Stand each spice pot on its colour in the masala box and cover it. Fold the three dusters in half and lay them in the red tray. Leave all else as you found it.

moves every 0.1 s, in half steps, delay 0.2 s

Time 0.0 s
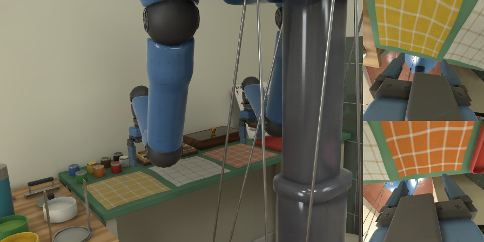C513 R570616622500600500579500561094e578579546 L464611556500600500579500561094e485577483

hold
R490498494
R476496486
R457492473
R439490464
R433492463
R456496475
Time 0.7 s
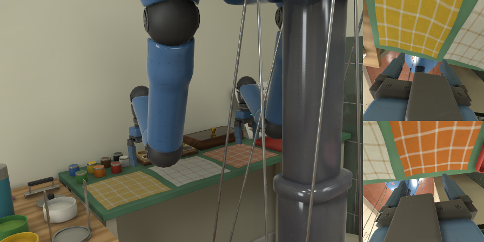C513 R561614617500600500580500561094e575580542 L464611556500600500579500561094e485577483

hold
R500500500
hold
R502500501502500501500
hold
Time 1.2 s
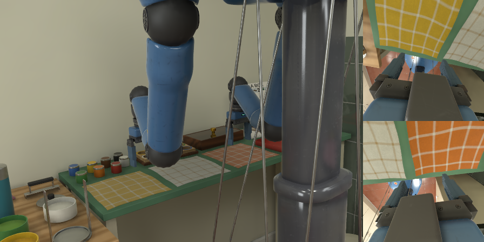C513 R555614614500600500580500561094e574581541 L464611556500600500579500561094e485577483

hold
B501499500
B505496499
B510492498
R500502504 B515488497
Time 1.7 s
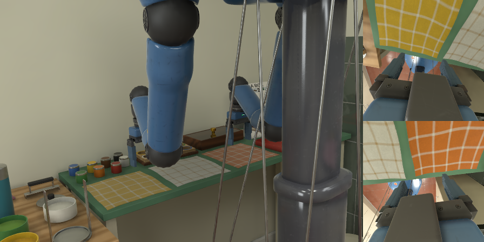C513 R556614615500600501580499561094e574581541 L464610557500600500580500561094e485577484

B519484496
B522481495
B526478495
B529476494
B531474494
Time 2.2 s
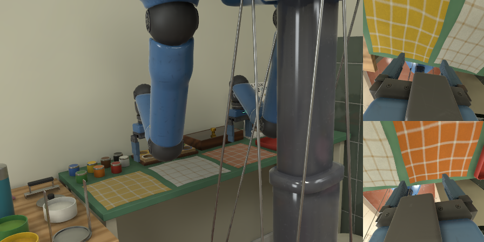C513 R559614629500600501581500559094e576581555 L467611573500600500580500559094e486577500

B533472493
B534471493
B535471493
B534471493
B534471493
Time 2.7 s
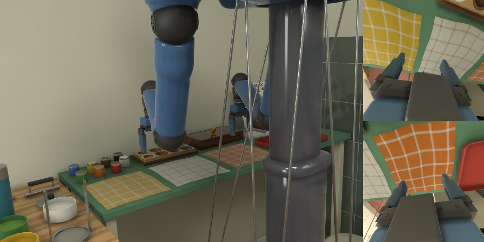C513 R564614653500600501582500557094e580581578 L471611599500600500582500557094e488577525

B533473493
B531475494
B528476494
B525479495
B521482495
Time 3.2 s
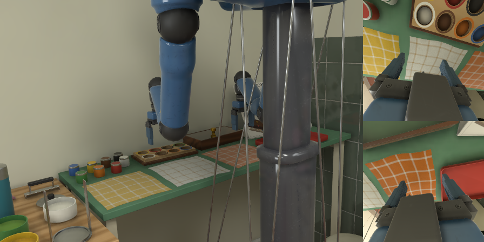C513 R570614676500600501583500555094e584581601 L476611624500600500583500555094e491577550

B517486496
B513489497
B508493499
B504497500
hold
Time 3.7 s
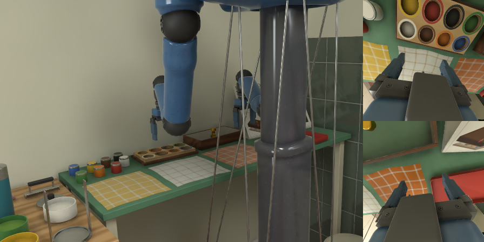C513 R574614687500600501584500554094e586581612 L478611637500600500584500554094e493577562

hold
hold
hold
hold
L484502491502500501470
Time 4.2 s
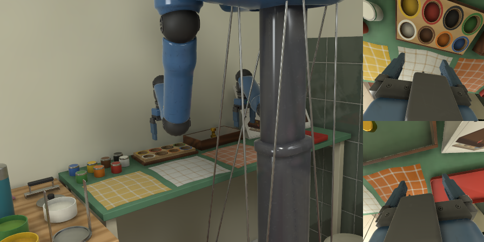C513 R573614687500600501584500554094e586581612 L478611636500600500584500554094e493577562

L466502476503500503500
L445504463505500504500
L431506454507500504500
L424506450509500505500
L424506450508500507500
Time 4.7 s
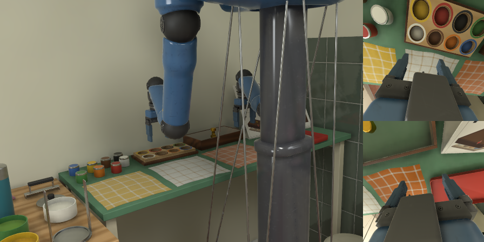C513 R573614687500600501584500554094e586581612 L467612629498600504584500554064e491580555

L426506451508500507500
L425506453508500507500
L424508454508502507500
L422508454508500507500
L422508454507500504500
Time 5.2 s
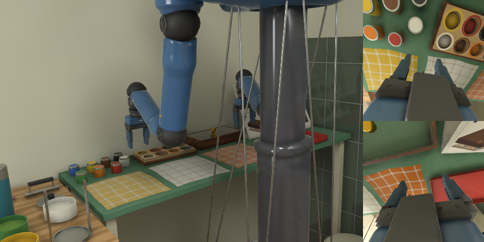C513 R573614687500600501584500554094e586581612 L446614616492599512585500553064e488583544

L424510454507500504500
L422512456
L423512458503500503500
L421512460
L420514461503500503500
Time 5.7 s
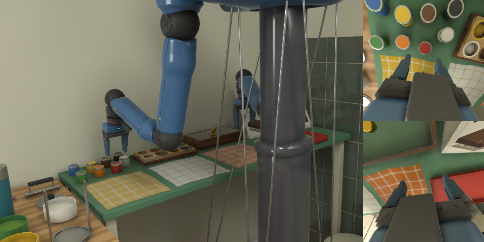C513 R573614687500600501584500554094e586581612 L424617604489598518585499553064e485583539

L419516463503502503500
L421516464
L429512466501500503500
L440512472503500503500
L454510479
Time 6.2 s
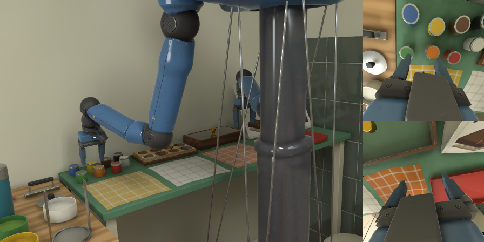C513 R573614687500600501584500554094e586581612 L403621594488597521585499552064e476581540

L469504486
L483502493
hold
hold
hold
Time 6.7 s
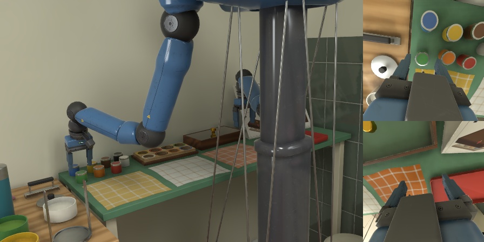C513 R573614687500600501584500554094e586581612 L395623590487597522585500552064e471580540

hold
L501506498499500502496
L501514498
L500522500502500501500
L500528500502502501500
L501532498
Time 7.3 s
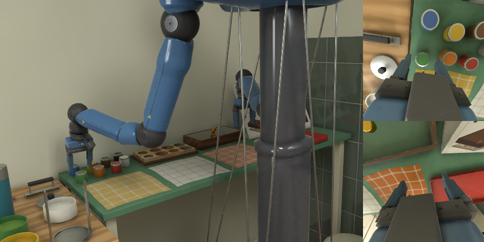C513 R573614687500600501584500554094e586581612 L395625590486597522585500552060e472580539

L501532498
L501524498
L500514500500502500500
hold
L500500500
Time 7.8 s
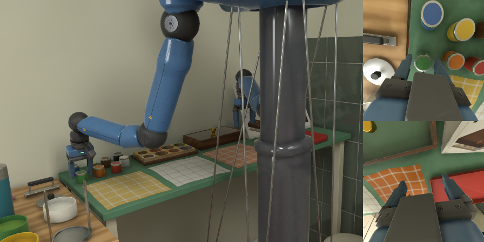C513 R573614687500600501584500554094e586581612 L395633590487597522586500551060e473580539

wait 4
L501498498
hold
hold
hold
L500500500500500500496
hold
L500500500500500500496
L500500500500500500496
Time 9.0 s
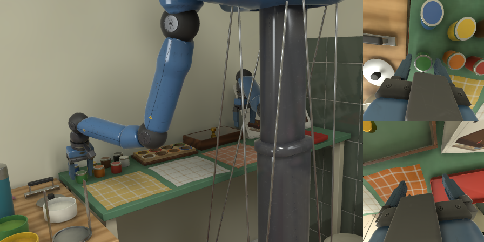C513 R573614687500600501584500554094e586581612 L395633590487597522586500551056e473581538

hold
hold
hold
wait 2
L500498500500500500496
hold
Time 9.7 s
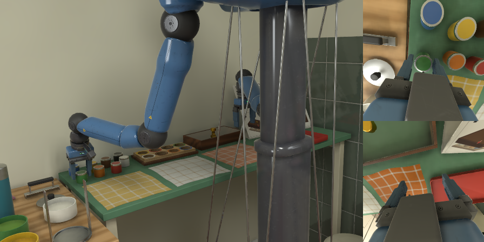C513 R573614687500600501584500554094e586581612 L395633590487597522586500551052e473580539

L501500498500500500496
L501500498
L500500500500500500496
hold
L500500500500500500496
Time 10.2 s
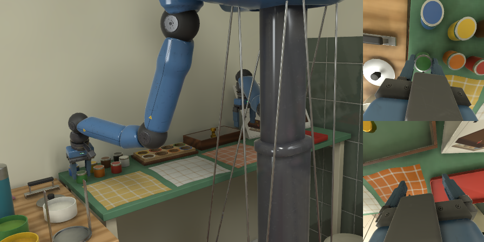C513 R573614687500600501584500554094e586581612 L395633590487597522586500551043e473580538

L500500500500500500505
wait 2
L500480500
L502460501
L505438504
L512426508
L531440527
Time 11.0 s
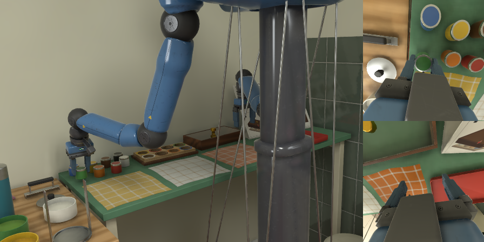C513 R573614687500600501584500554094e586581612 L396625590487597522586500551043e473580539

L552468546500500500500
L562488556
L564496556
L566498557
L566500557
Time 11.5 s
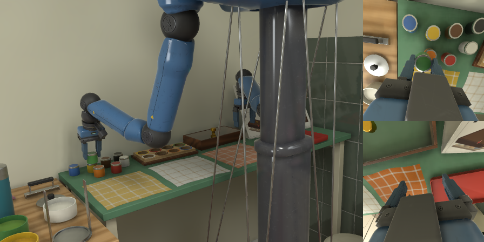C513 R573614687500600501584500554094e586581612 L409616602486597522586501551043e478581542

L564500556
L564498556
L564498556
L565500559
L565500559
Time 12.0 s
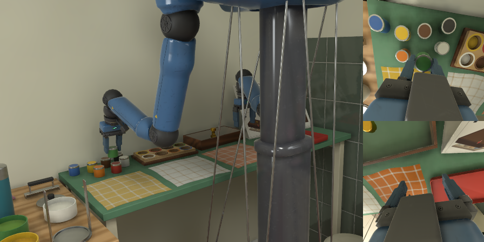C513 R573614687500600501584500554094e586581612 L427616618486597522586501551043e483582545

L564498556
L564498556
L564500556
L564500556
L566498557
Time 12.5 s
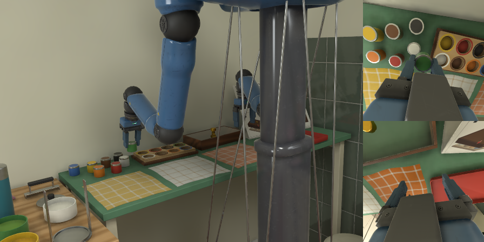C513 R573614687500600501584500554094e586581612 L445616634486597522586501551043e487580552

L566498557
L564498556
L564500556
L564498556
L566498557
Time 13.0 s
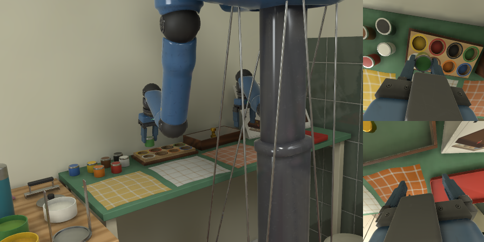C513 R573614687500600501584500554094e586581612 L462616650486597522586501551043e490577561

L566498557
L566498557
L564498556
L564500556
L562502556
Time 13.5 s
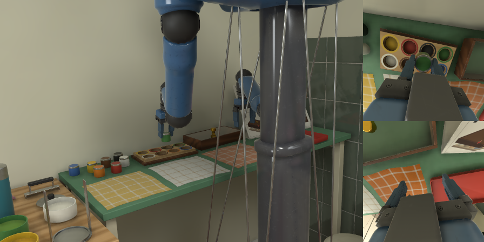C513 R573614687500600501584500554094e586581612 L480616666486597522586501551043e496571574

L549516543
L533530528
L515534513
L503528503
L499516497
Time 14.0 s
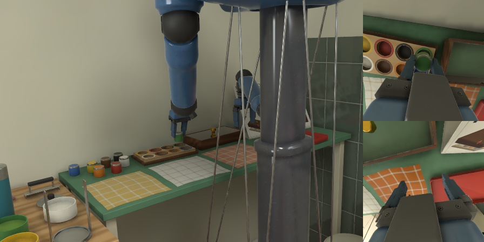C513 R574614687500600501584500554094e586581612 L492622676486597522586501551043e500564583

hold
hold
L500498500
hold
L497502501
L497506503
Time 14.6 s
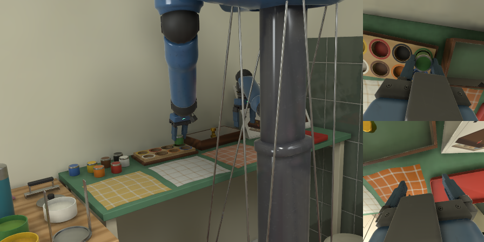C513 R573614687500600501584500554094e586581612 L492624676486597522586501551043e500564583

L499508504
L499508502
L500510500
L501510498
L501510498
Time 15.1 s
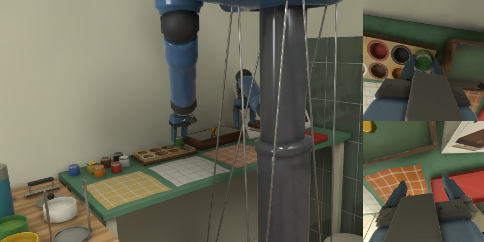C513 R573614687500600501584500554094e586581612 L491627676486597522586501551043e500563584

L500510500
L500510500
hold
hold
hold
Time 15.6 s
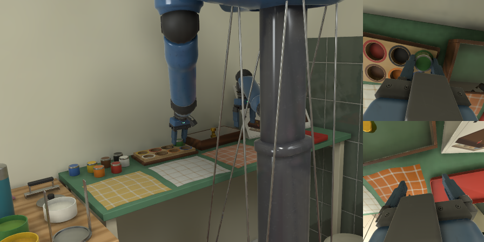C513 R573614687500600501584500554094e586581612 L491629676486597522586501551043e500563584

L500502500
hold
L500504500
L500506500
hold
L500500500
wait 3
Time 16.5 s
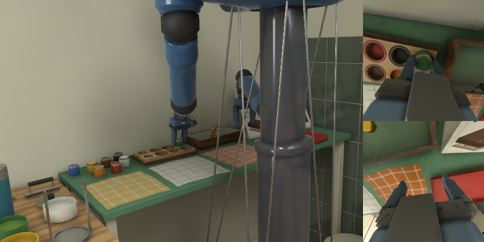C513 R573614687500600501584500554094e586581612 L491629676486597522586501551043e500563584

hold
hold
L501500498500500500510
L501500498500500500509
hold
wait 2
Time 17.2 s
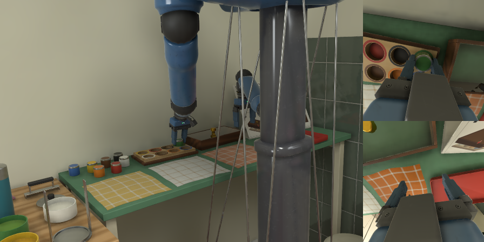C513 R573614687500600501584500554094e586581612 L491629676486596522586501551044e500563584

hold
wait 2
L500480500
L497460497
L478448489501500498500
L458450480499500497508
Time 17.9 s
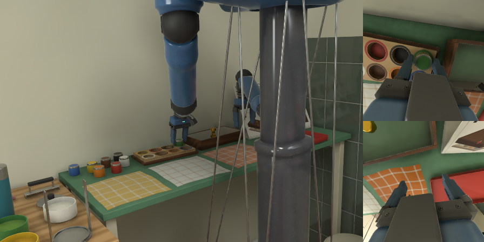C513 R573614687500600501584500554094e586581612 L491625676486596523586500551052e500564583

L438470471
L423490465
L416500460
L416500462
L417500463
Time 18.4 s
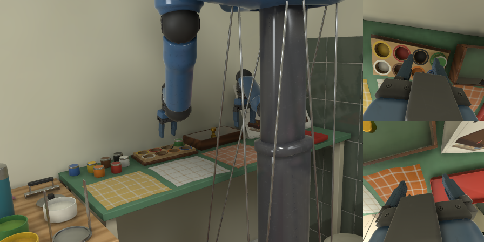C513 R573614687500600501584500554094e586581612 L474618668487597522586500551060e493569576

L418500461
L418500461
L417500463
L416500462
L416500460
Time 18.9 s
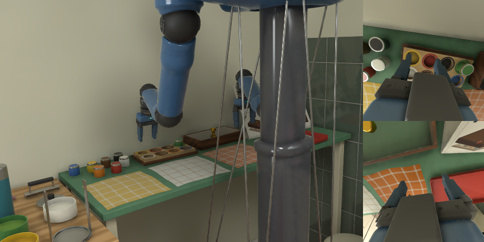C513 R573614687500600501584500554094e586581612 L451618658488597522586499551060e484572570

L417500463
L419502463
L423512465
L433526468
L458546480
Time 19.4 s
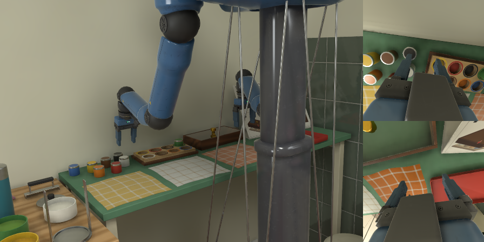C513 R573614687500600501584500554094e586581612 L428619647488597522586499551060e476572566

L483558493
L499550497
L502534501
L502518501
hold
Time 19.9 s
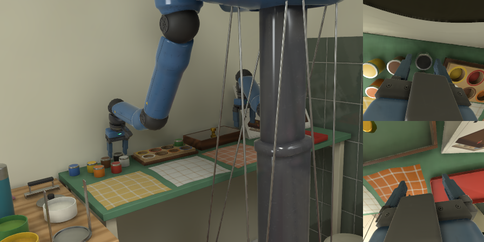C513 R573614687500600501584500554094e586581612 L422632645488597522586500551060e473571565

hold
L500500500500500500496
hold
L500498500500500500496
L501498498500500500496
hold
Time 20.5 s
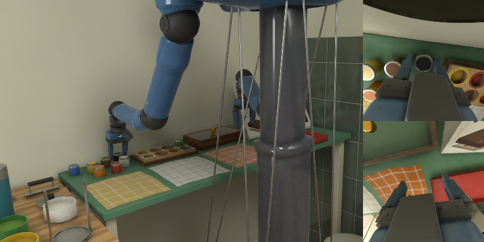C513 R573614687500600501584500554094e586581612 L422633645487597522586500551056e473571565

L500500500500500500496
hold
L500498500500500500496
hold
L500500500500500500496
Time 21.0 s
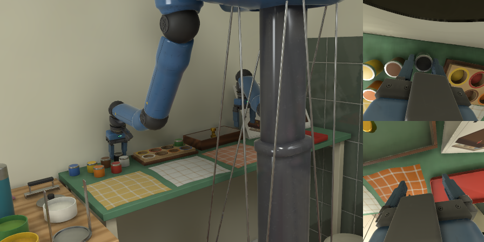C513 R573614687500600501584500554094e586581612 L422633645487597522586500551044e473571565

hold
L500500500502500501496
L500500500500500500505
L500500500500500500500
hold
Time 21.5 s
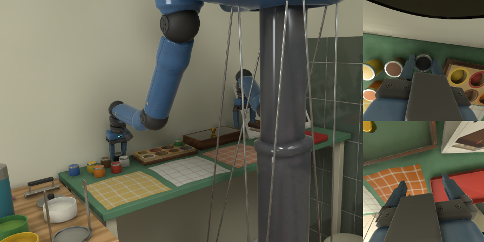C513 R573614687500600501584500554094e586581612 L422632645487597522586500551043e474571565

hold
L501482498
L501460498
L502436501
L507426504
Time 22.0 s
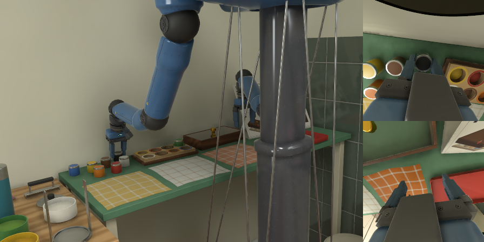C513 R573614687500600501584500554094e586581612 L423628645487597522586500551043e474572564

L531440514
L559466525
L574486530
L577496533
L579500534
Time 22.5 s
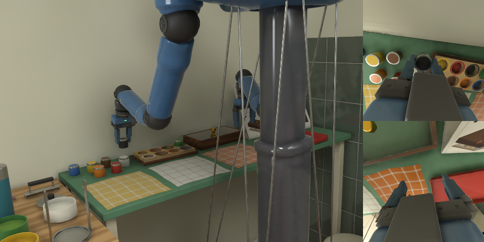C513 R573614687500600501584500554094e586581612 L434616649487597522586500551043e478572567

L579500534
L579498534
L577498533
L579500534
L579500534
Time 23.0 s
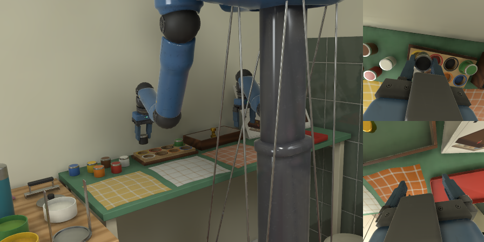C513 R573614687500600501584500554094e586581612 L455616659487597522586500551043e486572570

L580500532
L576502531
L557518525
L535536516
L515540505
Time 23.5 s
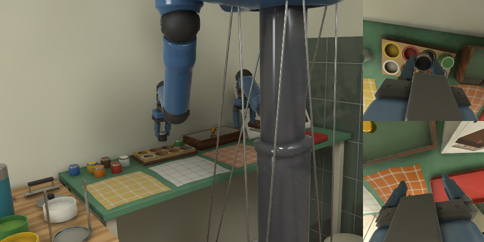C513 R574614687500600501584500554094e586581612 L475618668487597522586500551043e494569576

L502530501
L498516499
L500504500
hold
hold
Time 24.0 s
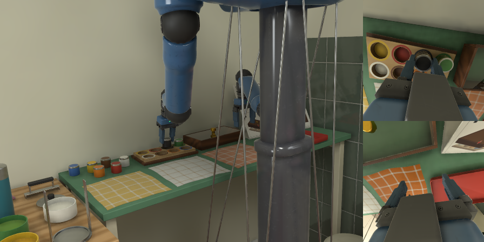C513 R573614687500600501584500554094e586581612 L477625669487597522586500551043e494569576

hold
L501502498
L501506498
L500508500
L500508500
L500508500
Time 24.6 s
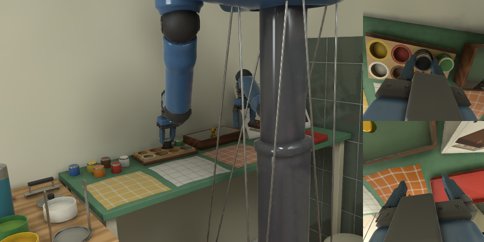C513 R573614687500600501584500554094e586581612 L478626668487597522586500551043e494569576

L500510500
L500510500
L500510500
L500506500
hold
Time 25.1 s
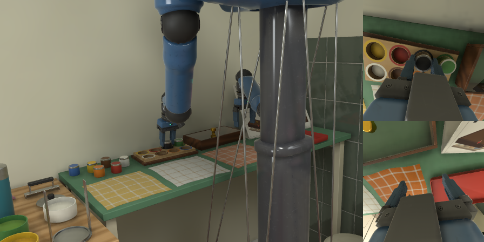C513 R573614687500600501584500554094e586581612 L477629668487597522586500551043e494569576

hold
L501502498500500500510
L501502498500500500509
hold
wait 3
L500498500
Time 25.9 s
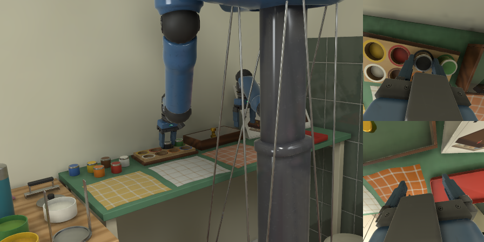C513 R573614687500600501584500554094e586581612 L478629668487597522586500551052e494569576

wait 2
L500480500
L497460497
L485448482
L469450465500500500508
L452470447
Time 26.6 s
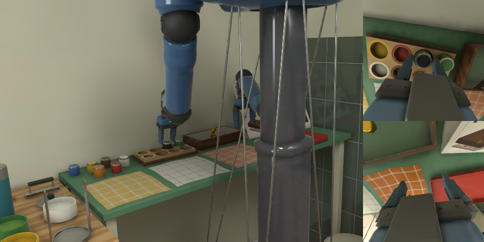C513 R573614687500600501584500554094e586581612 L476622667487597523586500551052e494570575

L441490437
L438500432
L438500432
L438500432
L438500432
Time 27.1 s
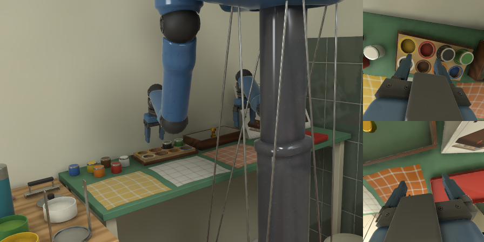C513 R573614687500600501584500554094e586581612 L461618650487597523586499551060e490577561

L438500432
L438500432
L438500432
L438500432
L438500432
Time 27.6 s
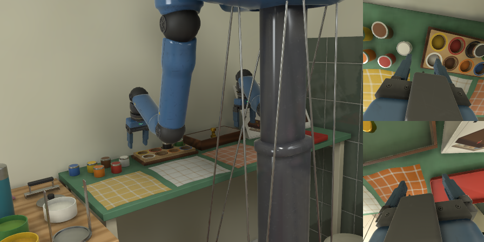C513 R573614687500600501584500554094e586581612 L444618631487597523586499551060e487581549

L439502434
L441512437
L449526444
L469546465
L488560486
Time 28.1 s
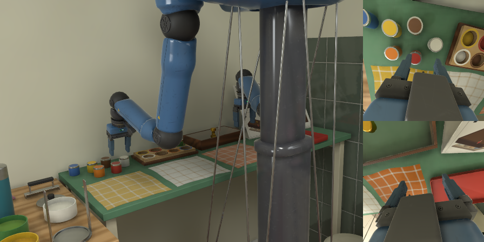C513 R573614687500600501584500554094e586581612 L428621614488597523586499551060e485583541

L497552497
L500536500
L502518501
hold
hold
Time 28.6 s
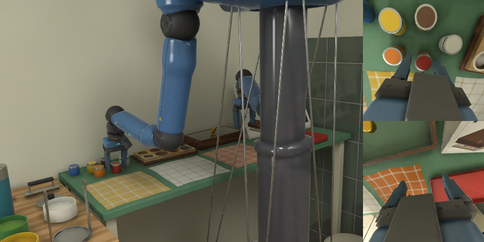C513 R573614687500600501584500554094e586581612 L426632612487597523586500551060e486584539

hold
L500500500500500500496
hold
L500498500500500500496
L500498500500500500496
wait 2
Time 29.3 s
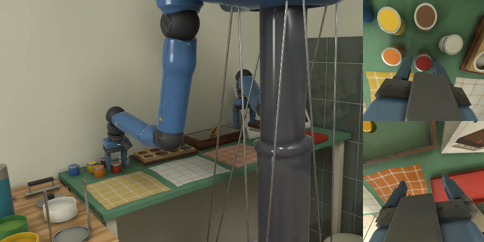C513 R573614687500600501584500554094e586581612 L426632612487597523586500551056e486584539

hold
L500500500500500500496
hold
L500500500500500500496
hold
